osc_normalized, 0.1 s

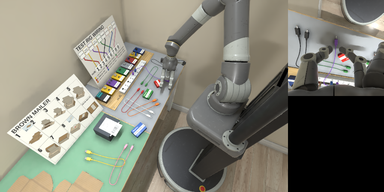R 466 -153 865, 0 0 -100, -45 89 0, 19, tips 0 -22 176, 30 124 157, 0 20 178, -30 125 157. Base. Camera 64 595 1777, 37 -44 -82, -76 -65 0

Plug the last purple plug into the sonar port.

[0.003, 0.003, -0.063, 0.000, 0.000, 0.000, 0.76, 0.000, 0.000, 0.000, 0.000, 0.000, 0.000, 0.000, 0.000, 0.000, 0.000, 0.000, 0.000, 0.000, 0.000, 0.000]
